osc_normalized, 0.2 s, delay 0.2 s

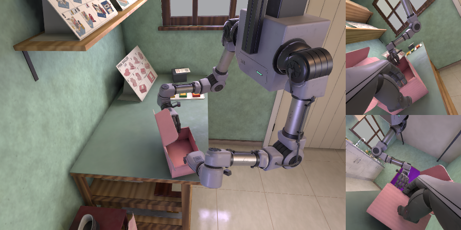R 367 -145 890, -1 64 -77, 0 77 64, 13, tips 15 37 123, 22 67 125, 5 65 126, -12 66 123, -34 75 109. L 351 108 884, 1 -39 -92, 1 92 -39, 33, tips 15 -24 125, 23 -70 125, 5 -73 126, -13 -70 122, -33 -71 109. Base. Camera 614 744 1653, -20 -79 -58, -96 28 -4

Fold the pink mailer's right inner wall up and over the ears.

[0.003, -0.015, -0.065, 0.000, 0.000, 0.000, 0.99, 0.000, 0.000, 0.000, 0.000, 0.000, 0.000, 0.000, 0.000, 0.000, 0.000, 0.000, 0.000, 0.000, 0.000, 0.000, 0.000, 0.000, 0.000, 0.000, 0.000, 0.000, 0.62, 0.000, 0.000, 0.000, 0.000, 0.000, 0.000, 0.000, 0.000, 0.000, 0.000, 0.000, 0.000, 0.000, 0.000, 0.000, 0.000, 0.000, 0.000]
